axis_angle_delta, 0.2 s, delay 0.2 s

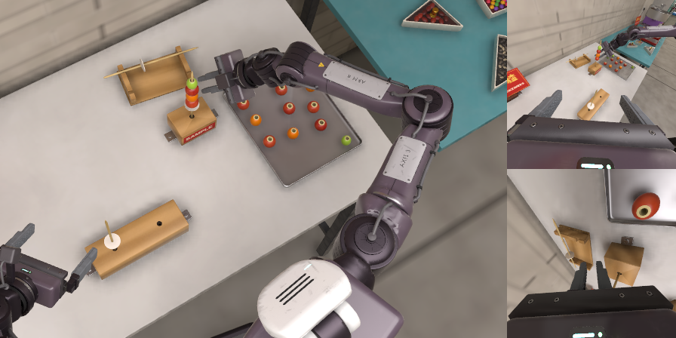R 585 -420 911, 63 28 -72, -76 41 -51, 18. L 487 101 1175, 21 -81 -55, -95 -29 8, 110. Base. Camera 93 235 2405, 17 -35 -92, -78 -62 9

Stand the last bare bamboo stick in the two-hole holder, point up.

right position: 9.3 -0.3 -0.3; rotation: -0.91 -0.42 0.00 0.4
left position: 0.1 0.0 -0.1; rotation: -0.79 0.59 -0.19 0.1
base: 0.0 0.0 0.0
